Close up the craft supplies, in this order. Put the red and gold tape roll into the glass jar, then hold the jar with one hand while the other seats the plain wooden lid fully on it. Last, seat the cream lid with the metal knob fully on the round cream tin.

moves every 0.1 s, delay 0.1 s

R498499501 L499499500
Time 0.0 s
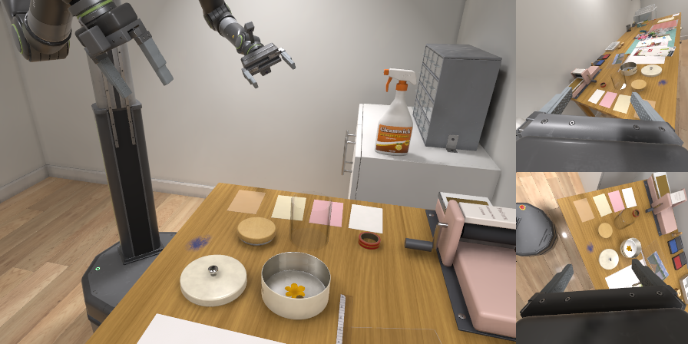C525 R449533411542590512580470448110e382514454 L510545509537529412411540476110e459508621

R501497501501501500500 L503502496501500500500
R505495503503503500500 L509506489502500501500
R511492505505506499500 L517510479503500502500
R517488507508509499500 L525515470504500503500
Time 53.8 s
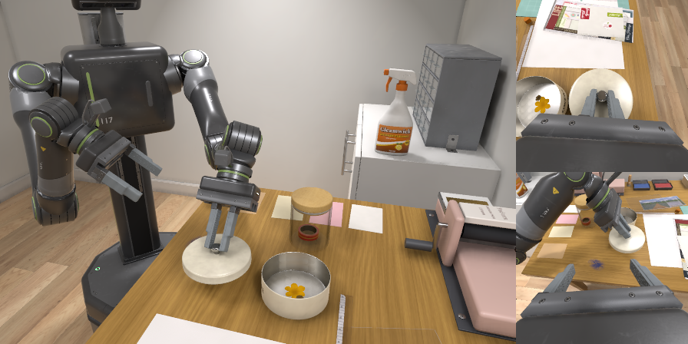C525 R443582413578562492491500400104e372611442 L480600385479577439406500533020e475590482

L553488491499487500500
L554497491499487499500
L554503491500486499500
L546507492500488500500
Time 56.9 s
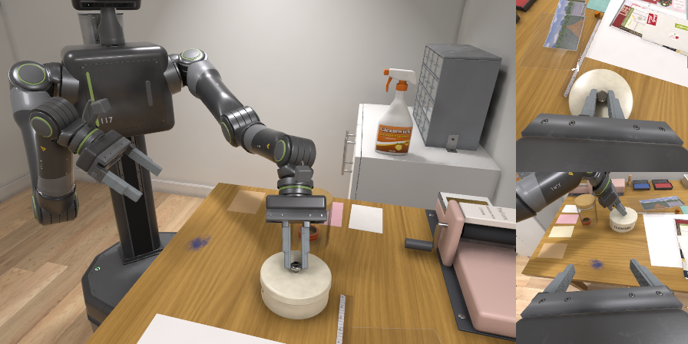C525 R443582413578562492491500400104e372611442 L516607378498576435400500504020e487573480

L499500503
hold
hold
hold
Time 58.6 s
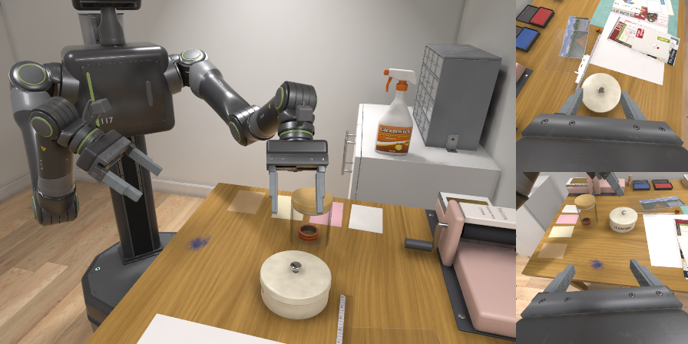C525 R443582413578562492491500400104e372611442 L516583387498577436400501503070e492573483

hold
hold
hold
hold
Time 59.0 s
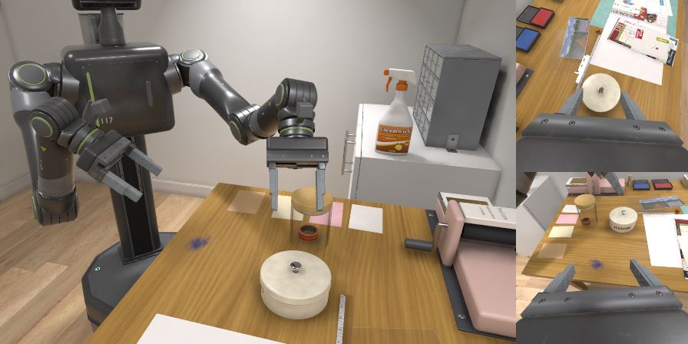C525 R443582413578562492491500400104e372611442 L516582387498577436400501503070e492572483

hold
hold
hold
hold
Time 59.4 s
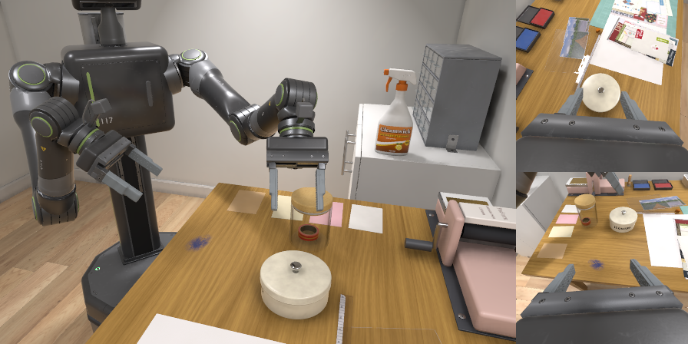C525 R443582413578562492491500400104e372611442 L516582387498577436400501504070e492572483

done
